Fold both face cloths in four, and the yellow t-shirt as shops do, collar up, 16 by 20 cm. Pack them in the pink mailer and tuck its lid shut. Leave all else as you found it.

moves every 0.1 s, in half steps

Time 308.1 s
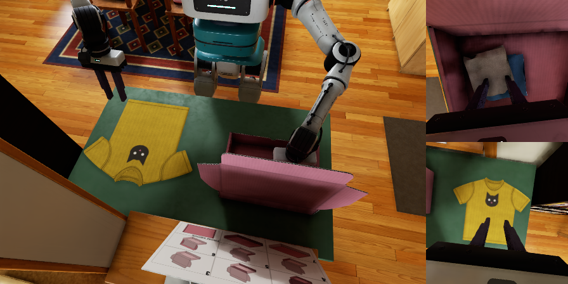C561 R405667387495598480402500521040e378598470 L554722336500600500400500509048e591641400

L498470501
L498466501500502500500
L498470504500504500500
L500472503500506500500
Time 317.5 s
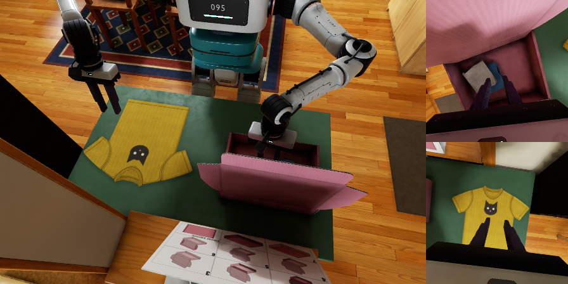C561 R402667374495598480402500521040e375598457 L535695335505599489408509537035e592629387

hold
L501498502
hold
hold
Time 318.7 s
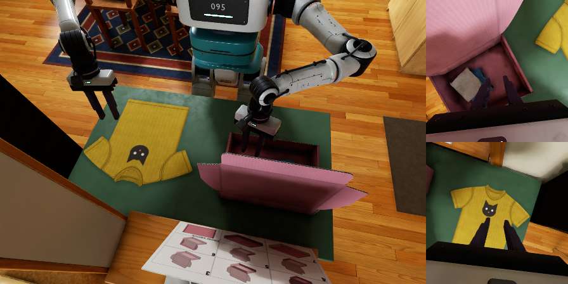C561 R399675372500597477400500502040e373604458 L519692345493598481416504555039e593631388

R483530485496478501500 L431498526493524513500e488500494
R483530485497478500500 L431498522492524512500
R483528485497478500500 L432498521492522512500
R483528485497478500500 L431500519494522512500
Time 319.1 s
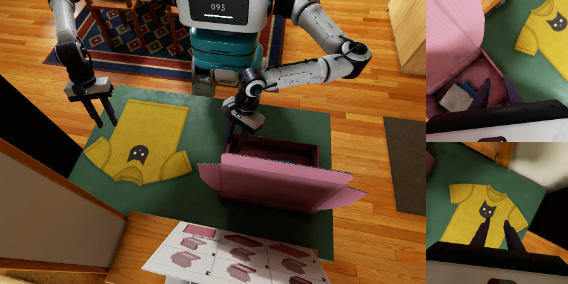C561 R395682369504597476401500485040e372608457 L504692351480595477427501568038e589631387

R484528482496478498500 L430500515493520511500
R484528482496478498500 L427502512493518511500
R482526484493478498500 L427506507495516509500
R482524484493478498500 L425508498495516509500
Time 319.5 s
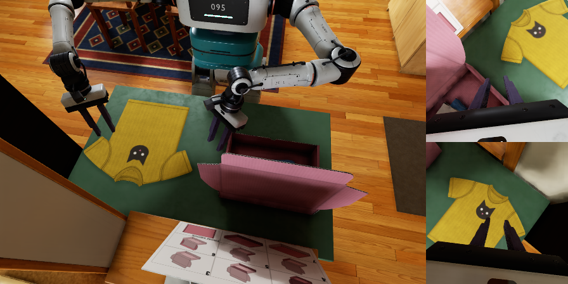C561 R391688365510596474405501468040e371613456 L488692353470592476437500578038e582634384

R484524482496478498500 L421510497495514509500
R484522480496478498500e503510488 L420512492495514509500e449508490
R482522481493478498500 L422514488495514509500
R482524481495478497500 L424516484493516508500
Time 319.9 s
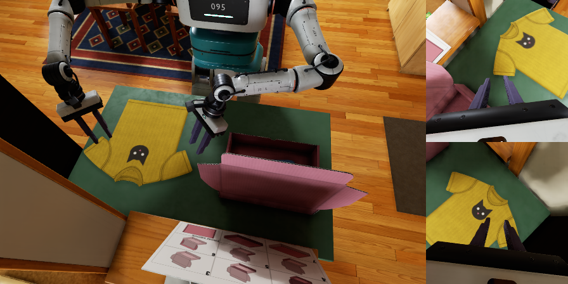C561 R387693361516595472412501452040e372616454 L470695351462589477446499584038e570637382

R484526480496478498500 L424518484493516508500
R485526478494478499500 L425520480495514509500
R487526480493480498500 L430520479493514511500
R488528479495480497500 L435522480495512509500
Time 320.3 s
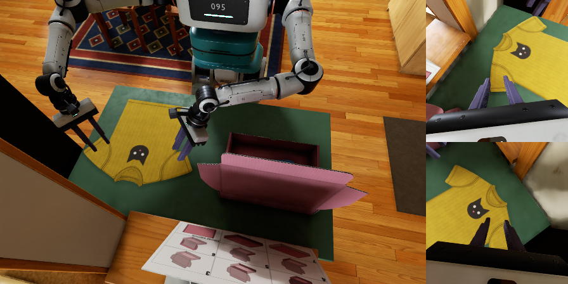C561 R384698357522593472421500439040e373621449 L454699348454586479457499590038e558642382

R490532477496482498500 L439522477495510507500
R491536476 L443528476497506505500
R490540477 L445534475
R490544475 L448542473498500501500
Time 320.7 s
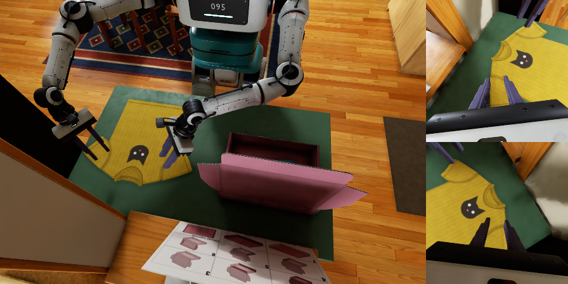C561 R382706352526593472426500432040e376627442 L441706343450584480462500592038e545646384

R489546473 L449546471
R492546473 L456546471
R494540477 L465542472
R496530485 L474530477
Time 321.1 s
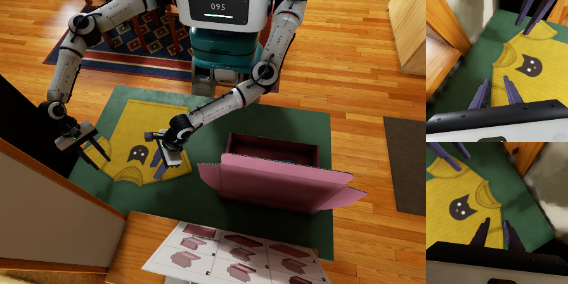C561 R380716346526593472426501432040e382634435 L431715337450584480462499593038e528650390

R497520490 L484520487
R498510494 L494510492
hold
hold
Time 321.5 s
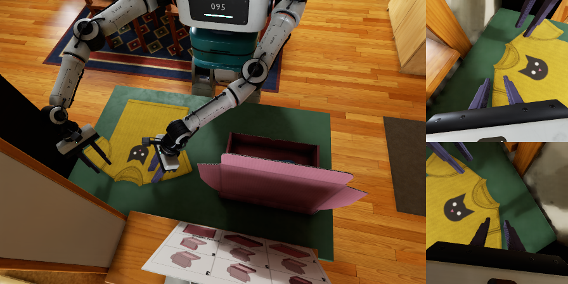C561 R380719345526593472426500432040e384636432 L429718335450584479462500592038e523650393

hold
hold
hold
R500506500 L500508500
R499514498500498500500 L500516500
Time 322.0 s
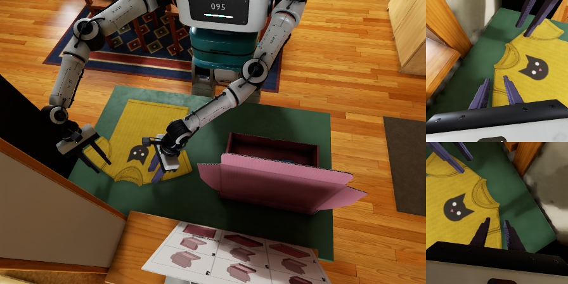C561 R380719345525593472426500433040e384636433 L429719335450584479462500592038e522650394

R499520498 L500518500
R500518500 L500518497
R500516500 L500518497
R499516498501500502500 L500516500
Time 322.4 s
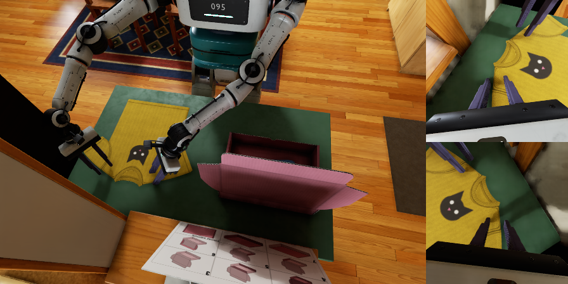C561 R380723345526593472427500432040e386639431 L429723334450584479462500592038e520652396

R499512498 L502510499
hold
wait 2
L500502500
R502502499
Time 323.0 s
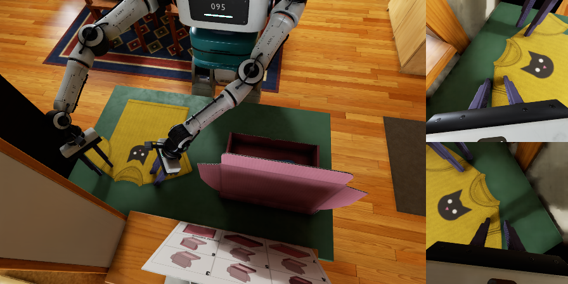C561 R379725344525593473427500432040e387640430 L430724334450584479462500592038e520652396

R502506499
R503508498
R503508498 L499502498
hold
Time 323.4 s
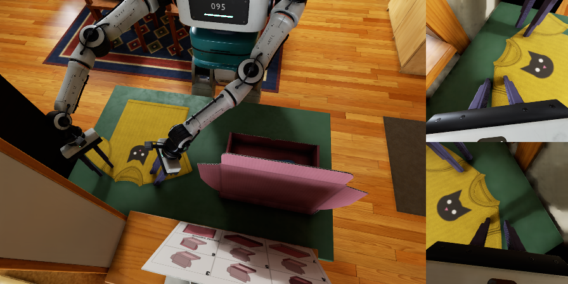C561 R380725344525593473427500432040e388641430 L430724334450584479461500592039e519652396

hold
hold
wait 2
R500510500 L497504500
hold
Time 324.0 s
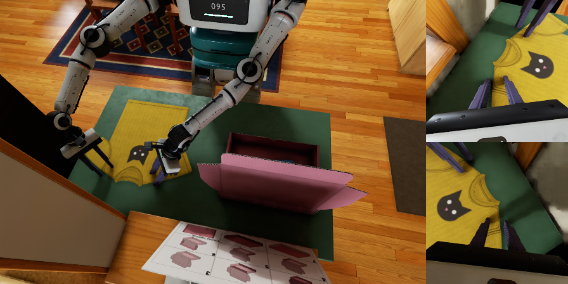C561 R380725344525593473427500432040e388641429 L429724334450584479462500592038e518652397

hold
hold
R501510502500500500495 L500504500500500500496
R504510502 L498504501
R504510502500500500490 L497504502500500500491
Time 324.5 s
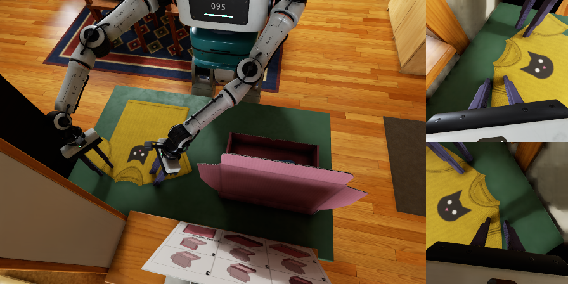C561 R380725344526593473427500432035e388641430 L429724334449584479462500592036e518652397

R502510503 L498504504
R501510504501500502494 L500506503500500497495
R504512505 L497506502
R502512503500500500495 L497506502500500500495
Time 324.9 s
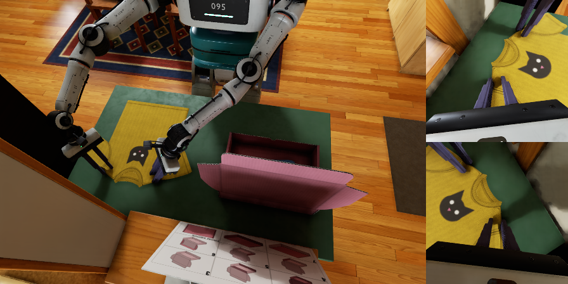C561 R381725344525593473426500432024e387640430 L429724335450584479462500592024e518652397

R504512505500498500500 L498506504
R502512506501498502495 L500506503500500500495
R502512506 L498506504
R502512506500500500493 L498508504500500497493
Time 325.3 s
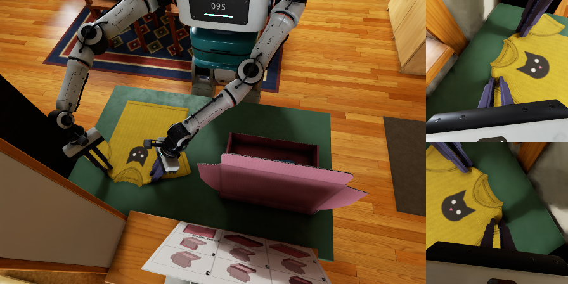C561 R382725345525593472427500432014e386640431 L428724336449583479461500592014e519653396

R505512509500500500493 L496508508502500499493
R503512508503500500495 L498508507502500499495
R502512506503500500500
hold
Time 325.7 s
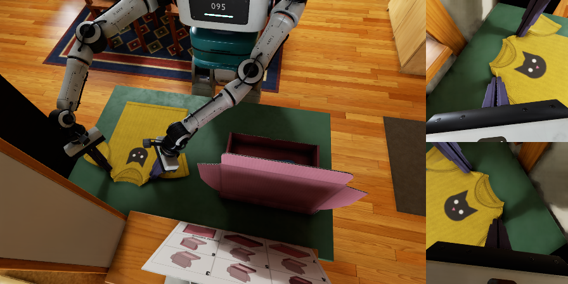C561 R382725345525593472427500432002e385639433 L428724337449584479461500592003e519653396

hold
hold
hold
R501502504503498500500 L501498502500502497500
R499490506501494502500 L501486502500504497500
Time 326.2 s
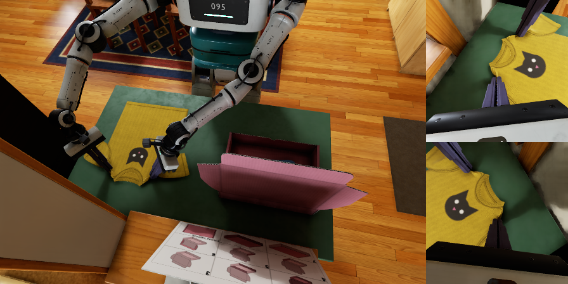C561 R382725346525593473427500431002e384639433 L428724337450584480463500593003e519653396

R499468506501492502500 L500466500499506498500
R501448504500490500500 L501448502499510498500
R502440503498488501500 L504442502499512498500
R501444504498488501500 L502444503499512498500
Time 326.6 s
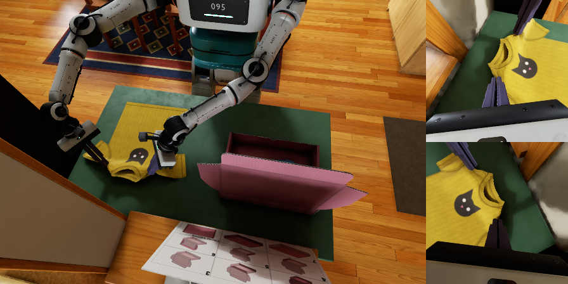C561 R383714347526593474433498426002e382634435 L428713337450585482469502595003e523649393

R501444504498490501500 L501446502498510497500
R502444503498490501500 L502446503498510497500
R505444503497490502500 L506444501496510498500
R507444502497490502500 L507444499496510498500
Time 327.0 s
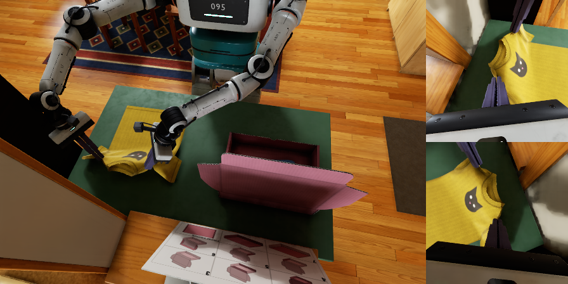C561 R383702348527593474439496421002e380628437 L429701338450585484477505597003e525643390

R508444501496490501500 L508446501496510498500
R511446501496490501500 L511446501496508498500e516468485
R514446502494490502500 L514446499495508497500
R516444500495490504500 L517444499495510497500
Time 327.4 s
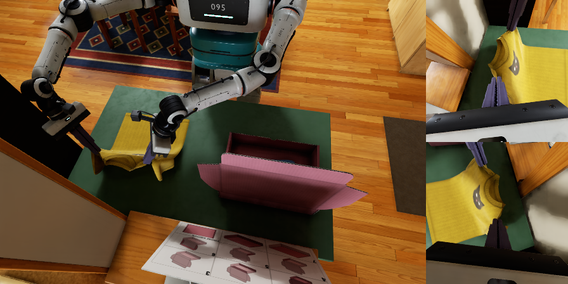C561 R386689348527592473445492417002e378622440 L432689338451585484483509598003e529637388

R517444499496490501500e501468507 L517444499498510497500
R522446498496490501500e501472504 L520446499498508497500
R522448498496490501500e501478507 L520446499495508497500
R521448501497490502500 L520446499495510497500
